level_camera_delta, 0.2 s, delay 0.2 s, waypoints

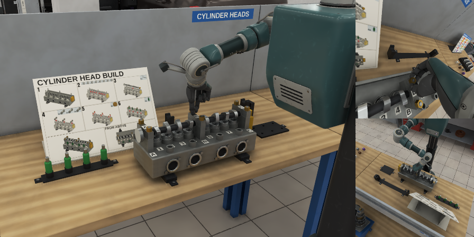R 67 466 1098, -2 100 -1, 25 1 97, 9, tips 13 35 124, 24 60 125, 6 57 124, -10 40 61, -21 40 55. Base. Camera 640, 1 42 91, 100 -3 0

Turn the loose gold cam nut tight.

R497501500499601500491t503510497i499493498m500496498r500501496l500500497 B500500500
